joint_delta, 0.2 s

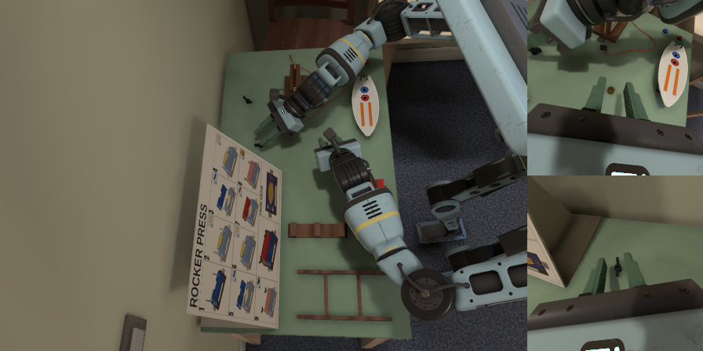R joints 72 49 -55 97 -150 39 37, 666 -271 46, 80 23 -56, 28 -96 0, 30. L joints 98 7 -88 85 -105 32 -10, 483 -205 70, 8 -82 -57, -99 -10 0, 30. Torso joints 358. Base. Camera 617 366 1093, 5 -44 -90, -98 14 -12

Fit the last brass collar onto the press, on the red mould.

R499500500502498502501500 L465470492436537474419500 B500500500
